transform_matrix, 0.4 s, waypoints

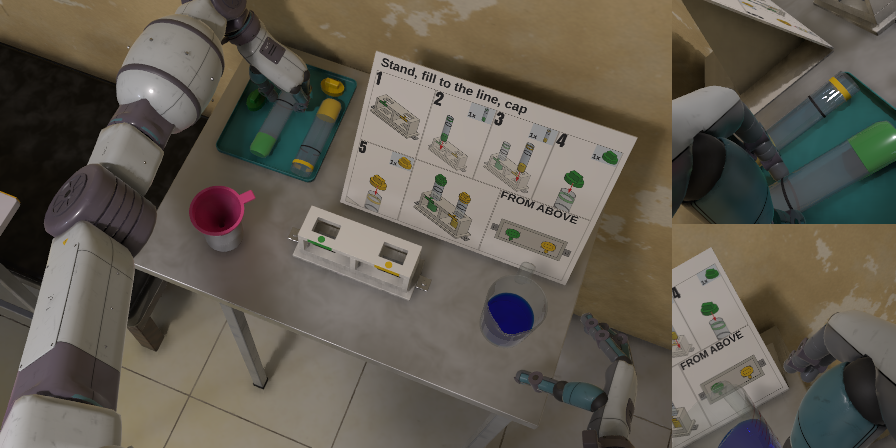R 694 -2 108, 11 84 -53, 99 -13 0, 119, tips 21 -12 152, 30 126 155, 6 129 154. L 738 667 34, 8 3 -100, -35 94 0, 17, tips 22 -32 153, 23 -84 154, 9 -54 88. Camera 226 3 1281, 29 30 -91, 71 -70 -1
right matrix: 0.069 0.991 0.113 0.694 0.529 -0.133 0.838 -0.002 0.846 0.002 -0.533 0.108; gripper: 0.119; thumb: 0.021 -0.012 0.152; index: 0.030 0.126 0.155; middle: 0.006 0.129 0.154
left matrix: -0.932 -0.354 0.084 0.738 -0.352 0.935 0.029 0.667 -0.089 -0.003 -0.996 0.034; gripper: 0.017; thumb: 0.022 -0.032 0.153; index: 0.023 -0.084 0.154; middle: 0.009 -0.054 0.088

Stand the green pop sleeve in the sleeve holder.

right matrix: 0.069 0.991 0.114 0.694 0.529 -0.133 0.838 -0.002 0.846 0.003 -0.533 0.109; thumb: 0.021 -0.012 0.153; index: 0.030 0.128 0.155
left matrix: -0.911 -0.338 0.237 0.728 -0.336 0.941 0.050 0.659 -0.240 -0.035 -0.970 0.085; gripper: 0.002; thumb: 0.023 -0.051 0.148; index: 0.026 -0.066 0.149; middle: 0.009 -0.054 0.083
